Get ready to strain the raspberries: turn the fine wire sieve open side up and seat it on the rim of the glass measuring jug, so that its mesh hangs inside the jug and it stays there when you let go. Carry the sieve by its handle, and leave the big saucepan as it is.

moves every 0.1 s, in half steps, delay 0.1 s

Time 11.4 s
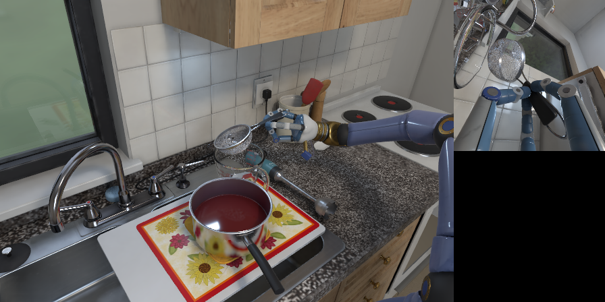C533 R533615462403479490521402502008t500494639i515503642m486503643e630590405

Ri476496486
hold
R500506500
R502518500498500500500
R504528500
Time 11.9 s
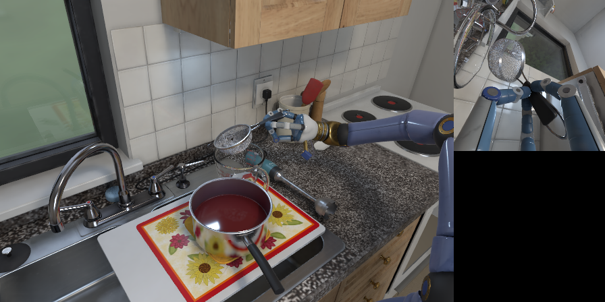C533 R533615461403479490520402502008t500494639i515503642m486503643e630590405

R502536500e509522512
R504540500
R510540502500500496500
R514538501500500494500
R512538501502500492500
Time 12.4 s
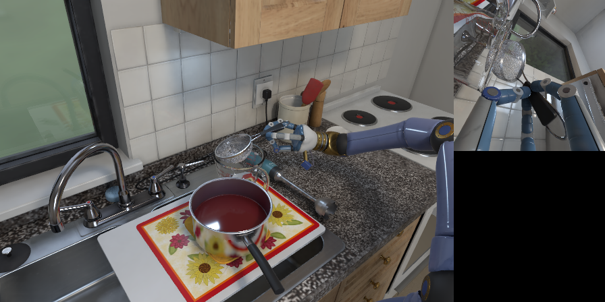C533 R535625462402480490520402503008t500494639i515503642m486503642e631595408

R510538502501500488500
R508540500501500488500
R506536500502500490500
R504532502502500492500t500501499
R502524500500500494500
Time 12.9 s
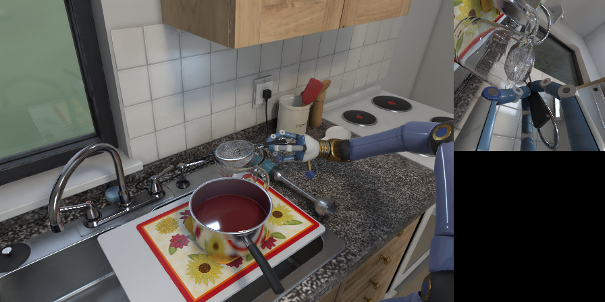C533 R537636462401489490511401502008t500493639i515503642m486503643e631597409

R500518500500500496500
R500512500m524498486e506508504
hold
hold
Rm524497486
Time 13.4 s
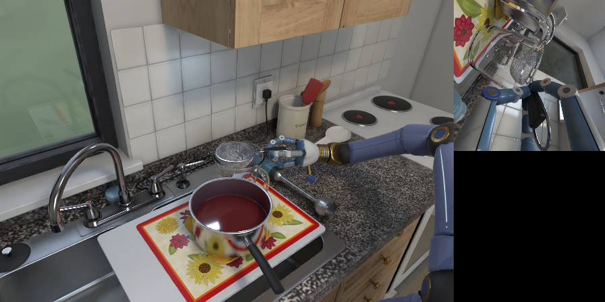C533 R538640462401491490509400502008t500493639i515503642m486503643e632598410

Ri477495487m523495487
Rt500501500i489497495m511497495
Rt500499500i499500500m501500500
Ri501501500m499501500
Rt500498500m499502500
Rt500498500i501502499m499502499
Rt500496501i502502500m498502500
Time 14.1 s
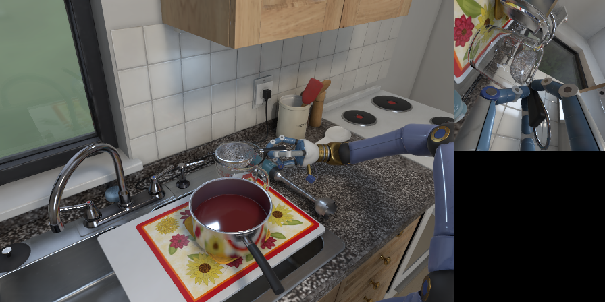C533 R538640462401492490508400502013t500491639i517503643m483504643e632598410

Rt500489504i506507502m494506502
Rt500487505i507509503m494508503
Rt500487505i505508503m495507503
Ri502504502
R506500500t500490502i505505501m494505501
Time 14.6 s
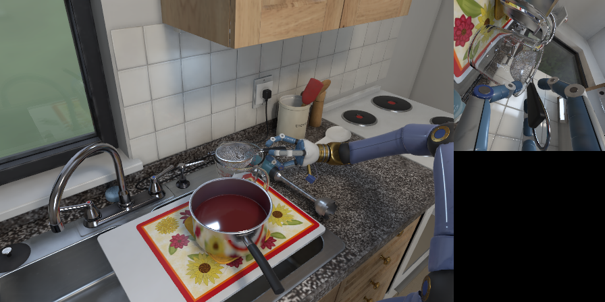C533 R538640462401492490508400502034t500477645i524512645m477512646e632598410

R518500501t500486502i509507501m490507501
R536500504t500483501i514509500m486509500
R554498508t500485500i513508500m487508500
R575496511500500498500t500491500
R589492512502500494500
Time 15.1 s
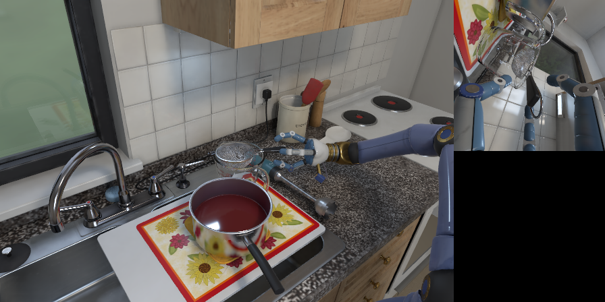C533 R547640463401492490508400502070t500456646i537521646m463521647e635598408

R595484512502500490500e531486477
R589474510501498488500e527480473
R568466507501498488500
R544462506501500488500
R524470503502500490500
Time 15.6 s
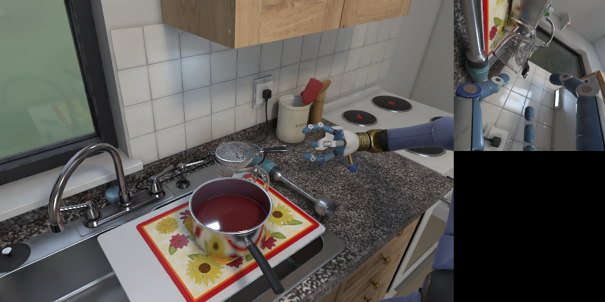C533 R569634466400502491498400501076t500454647i540523646m460523647e641593402

hold
hold
hold
R500500500
hold
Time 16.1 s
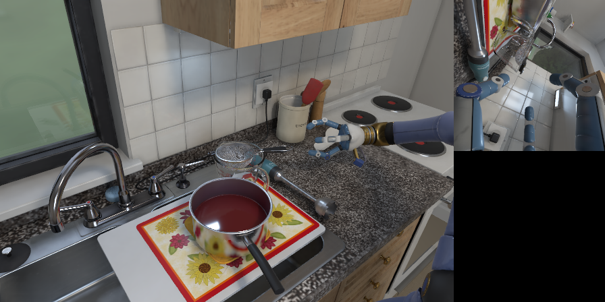C533 R571631466401505491495400500076t500454647i540523646m460523647e641590400

hold
hold
hold
hold
hold
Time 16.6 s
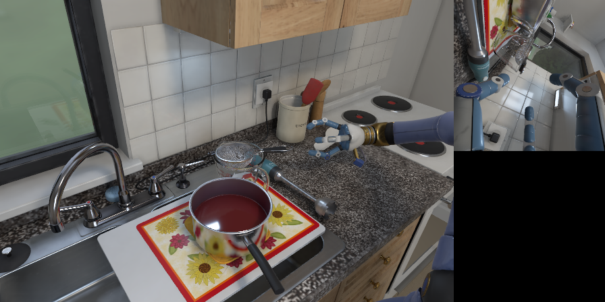C533 R571631466401505491495400500076t500454647i540523646m460523647e641590400

done
